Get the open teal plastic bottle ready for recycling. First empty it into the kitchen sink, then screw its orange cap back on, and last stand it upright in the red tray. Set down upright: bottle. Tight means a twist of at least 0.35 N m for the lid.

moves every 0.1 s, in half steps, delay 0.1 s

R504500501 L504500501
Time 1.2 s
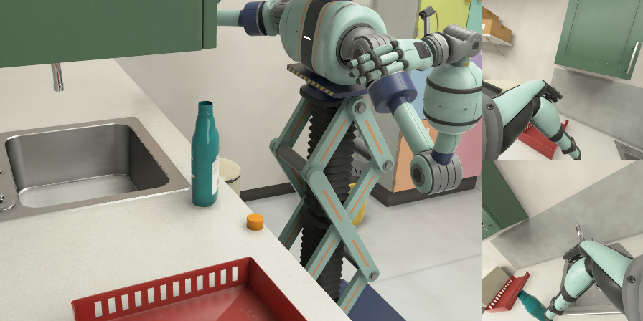C525 R472593671520550416403497475096t515488623i521606624m504606625r487607622e468617783 L560590544415552510534538586096t515512623i521394624m504394625r487393622e617655574

R504498501 L504498501
Li501500500r500511501
Li502500500m501500500r500542494
Li502500500m502500500r502563467
Lr503549448
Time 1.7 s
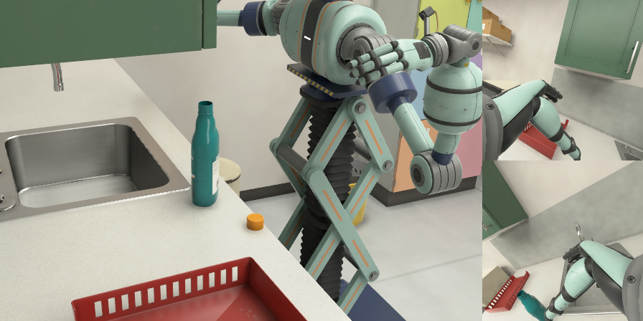C525 R472593671521550416403497475096t515488623i521606624m504606625r487607622e468617783 L560590544415552510534538586096t515512623i523395624m505394625r487425619e618655574

Lr502522457
Lr501503478
Lr500500492
Li500502501
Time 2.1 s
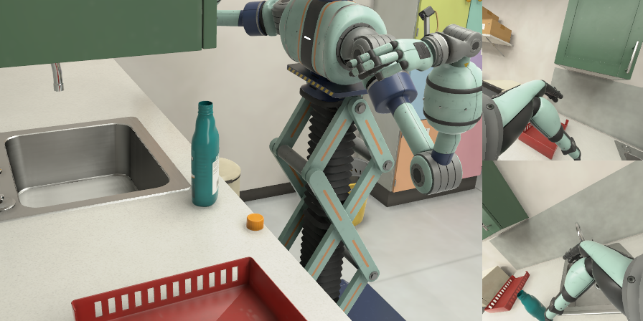C525 R472593671521550416403497475096t515488623i521606624m504606625r487607622e468617783 L560590544415552510534538586096t515512623i523394624m506394625r490461568e618655574

R506498494 L499504502498502499500t500496501i500507501m500504500
R512500485499500496500 L494512504495506496500t500493501i500510501m500507500
R518506468499500491500 L485528507491514490500t500491501i501511500m500510500
R525510449499502485500 L474546512486522484500t500490500i501505500m500510500
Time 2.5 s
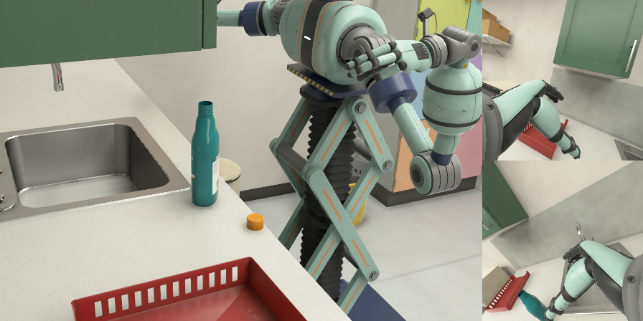C525 R473593669522549416403499475096t515488623i521606624m504606625r487607622e466617779 L558591545417554511537540584090t515507624i523404626m506399625r490460566e617656575

R535518428499502480500 L460568515480532478500t500495500i500504500m500505500
R545524410499504478500 L448584520474540471500t500495500i500503500m500505500
R554536398502506477500 L441594523471546468500t500495500i500502500m500502500
R561544397503508480500 L437602528469548468500t500485500i500506500m500507499r500499498
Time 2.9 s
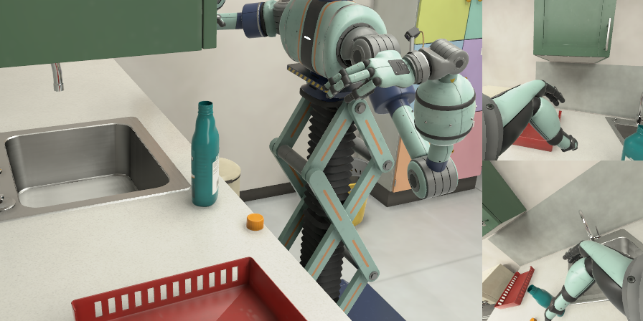C525 R480598653527546415404513477096t515488623i521606624m504606625r487607622e460619756 L549607549432570520563543565075t515498624i524410625m506408625r490460566e617660579

R561554403504510484500 L437604528467550467500t500498500i500501500m501502500r500499500
R561564409506514489500 L435606532468550465500
R551574418506518496500 L437602533467550467500r500500501
R539584427505522504500 L435604532467548467500
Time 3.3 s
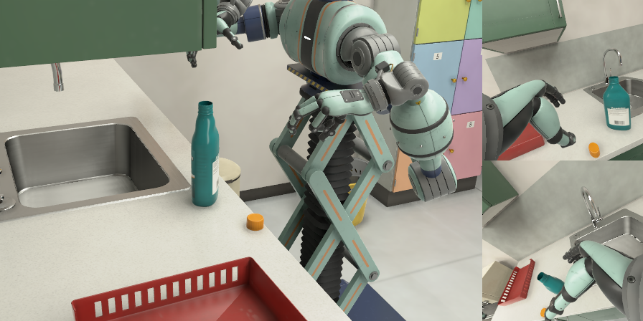C525 R492610633524546415404523485096t515488623i521606624m504606625r487607622e462622730 L536630555460589522590534528068t515494624i524411626m507411625r490459566e618660579

R518590438502526511500e514510443 L435604532467548467500
R496586452497526520500e505476468 L440600531469546468500
R478574467493524525500e500460483 L449586528472540471500
R469560480493522525500e498456489 L460570524477532477500
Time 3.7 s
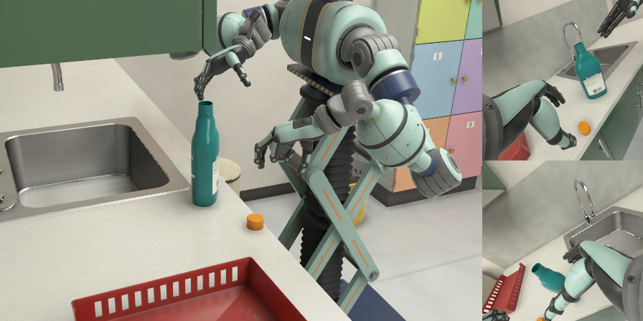C525 R492630619501546411401511504096t515488623i521606624m504606625r487607622e464619719 L522654561491599508598510485070t515495624i524411626m507410625r490459566e617653573

R472540490495516519500e500448489 L473550516484524486500
R478522496496510516500e497440497 L486532510490514492500
R487508500497506509500e497454501 L496514505495506496500
L501502503
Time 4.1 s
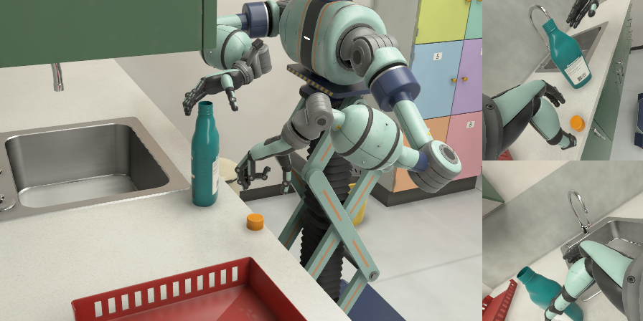C525 R486636618488542410401500513096t515488623i521606624m504606625r487607622e464607716 L518662563500600500596500472070t515495624i524411626m507410625r490459566e614649570

hold
L504498501499500502500
hold
hold
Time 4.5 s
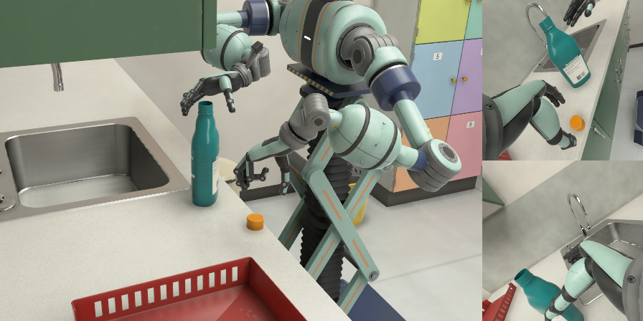C525 R486636618488542410401500513096t515488623i521606624m504606625r487607622e464607716 L518662563500600500596500472070t515495624i524411626m507410625r490459566e614649570

hold
hold
R506496502 L507498505
hold
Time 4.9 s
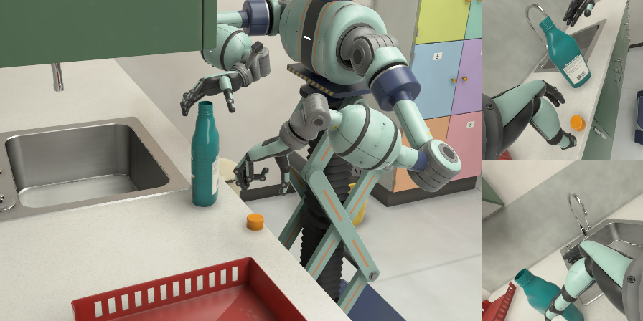C525 R486636618488542410401500513096t515488623i521606624m504606625r487607622e464607716 L518662563500600500596500472070t515495624i524411626m507410625r490459566e614649570

R506498500
hold
R504498501
hold
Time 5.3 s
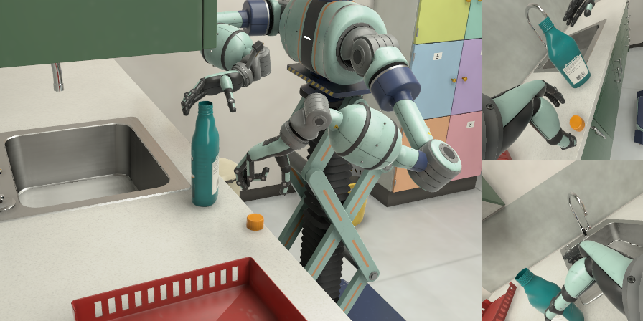C525 R486636618488542410401500513096t515488623i521606624m504606625r487607622e465607716 L518662564500600500596500472070t515495624i524411626m507410625r490459566e614649570

hold
hold
L506498502
hold
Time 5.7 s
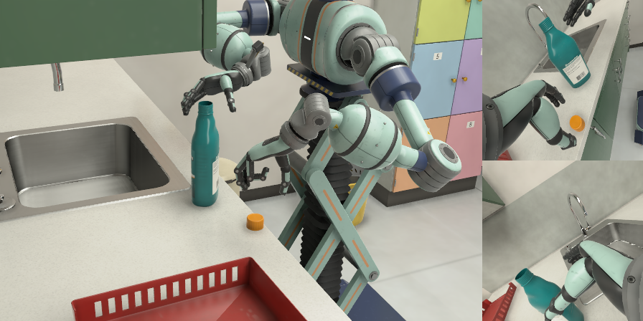C525 R486636618488542410401500513096t515488623i521606624m504606625r487607622e465607716 L518662564500600500596500472070t515495624i524411626m507410625r490459566e614649570

R504500501t500501500i500499500m500499500r500499500 Lt500498500i500501500m500501500
R504508495t500504501i500496501m500495500r500495500e499500502 L501508503t500494500i500504500m500505500
R504518489t500504501i500495501e502494494 L499518504i500505500
R506536477t500507501i500493501m500495500r500495500e507486481 L494538506i500505500m500505500
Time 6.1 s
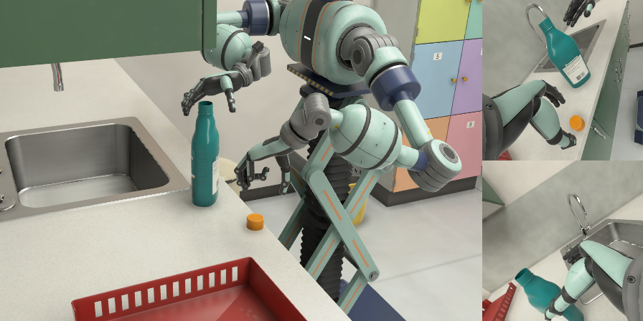C525 R486637617488542410401500513096t515490624i521603625m504603625r488603622e465606715 L518663564500600500596500472063t515492624i524414625m507413625r490459566e614650570

R509552465m500495500r500495500e515480465 L492552505t500497500i500501500m500502500
R506562455t500502500i500499500m500499500e524486451 L492562505t500489499i499505499m499505499r500500498
R501566449t500508501i500497500m500498500e527494448 L496566505t500499500i500501500m500501500r500501500
R498560448t500501500i500500499e528502451 L501554504r500500501
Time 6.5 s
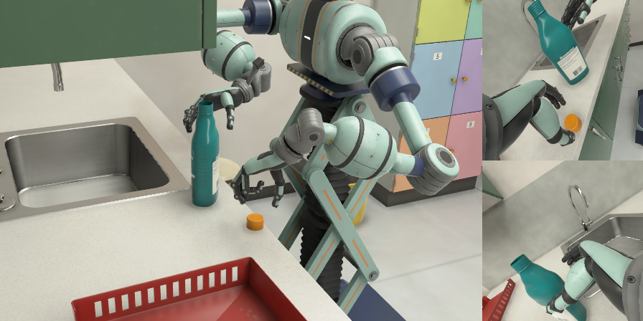C525 R487649609488542410401500513087t515496624i521597626m504599625r488598622e470603704 L515674565500600500596500472051t515484624i523419625m506418625r490459565e614654573

R497552450t500504500i500499500r500499500e526506456 L503540503r500500501
R497540456t500497499i500501500m500498500e520518467 L504526501500500500500
R497526463e514516478 L504514501t500501500
R499516474
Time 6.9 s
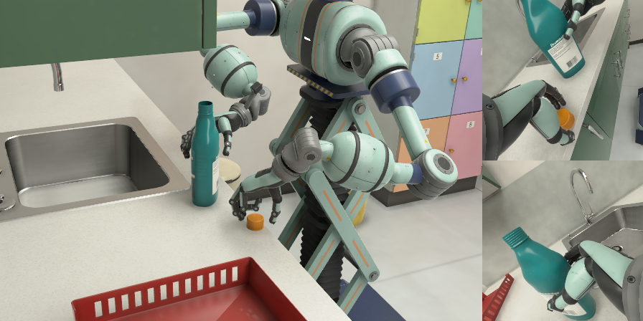C525 R485659599488542410401500513083t515499624i521596625m504597625r488597622e476604696 L515682565500600500596500472056t515488624i524417625m507418625r490460566e615657575

R502506484t500499500
hold
R503498499
hold
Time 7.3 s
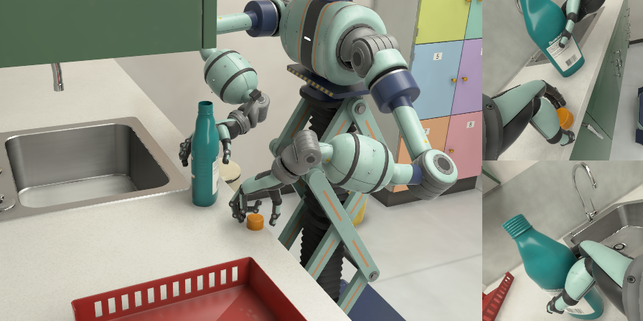C525 R485660595488542410401500513084t515497624i521596625m504596625r488597622e477605694 L515682565500600500596500472056t515488624i524417625m507417625r490460566e615657575

hold
Rt500502500i500499500m500499500r500499500 Lt500498500i500501500m500501500
Rt500506500i500495500m500495500r500495500 Lt500495500i500505500m500505500
hold
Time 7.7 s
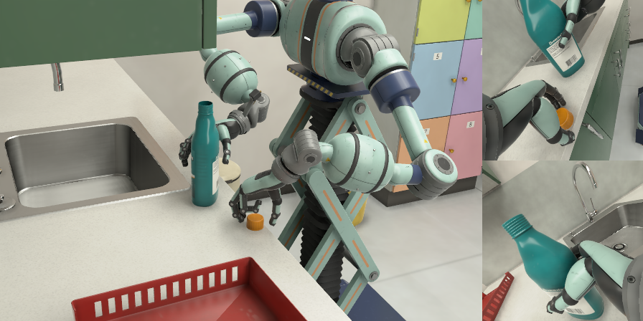C525 R485660595488542410401500513082t515498624i521596625m504596625r488596622e477605694 L515682565500600500596500472055t515487624i524418625m507418625r490460566e615657575

Rt500506500i500495500m500495500r500495500 Lt500495500i500505500m500505500
Rt500506500i500495500m500495500r500495500 Lt500496500i500505500m500505500
Rt500505500i500495500m500495500r500495500 Lt500496500i500505500m500505500
Rt500505500i500495500m500495500r500495500 Lt500496500i500505500m500505500
